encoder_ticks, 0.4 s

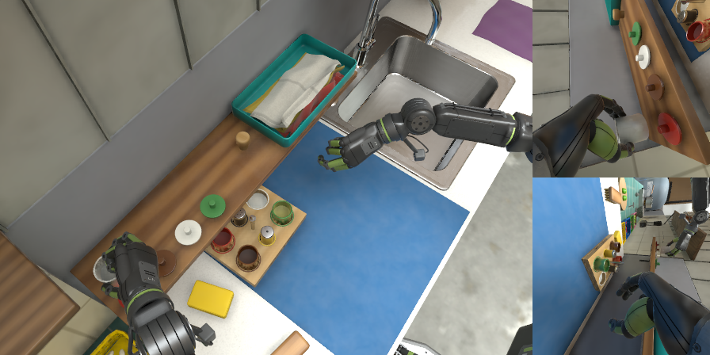R joints 84 57 -82 86 113 -39 -93, 632 -243 175, 75 3 -66, -4 100 0, 43, tips 15 18 125, 24 75 125, 6 76 125, -10 40 66, -21 39 60. L joints 104 37 -89 58 84 -39 -52, 760 288 333, 72 37 -59, -50 86 -7, 45, tips 15 -16 124, 24 -76 125, 6 -77 125, -10 -43 56, -22 -42 51. Torso joints 476. Base. Camera 427 283 1038, 29 -38 -88, -79 -61 0
3007,2697,1111,3024,3331,1609,986,43,15,18,125,24,75,125,6,76,125,-10,40,66,-21,39,60,3229,2471,1034,2705,3006,1601,1453,45,15,-16,124,24,-76,125,6,-77,125,-10,-43,56,-22,-42,51,476,0,0,2048

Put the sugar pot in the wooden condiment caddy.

3007,2696,1111,3023,3331,1609,985,43,15,18,125,24,75,125,6,76,125,-10,40,65,-21,39,60,3262,2552,1006,2937,2863,1565,1677,30,16,-34,121,23,-66,123,6,-70,123,-11,-42,57,-21,-42,51,476,0,0,2048
